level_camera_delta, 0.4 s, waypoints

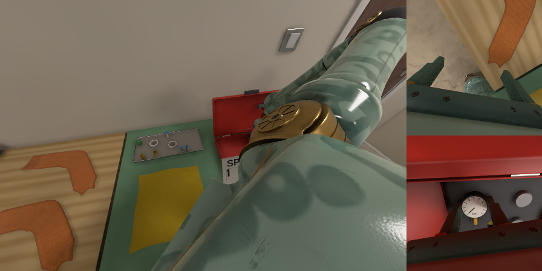R 292 525 460, 0 100 -1, 92 0 39, 47. L -464 411 -89, -22 97 14, 54 0 84, 110. Base. Head -57 48. Camera 1360, 0 74 67, 100 0 0

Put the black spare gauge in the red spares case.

R500500499500499500511 L500500500 B500500500
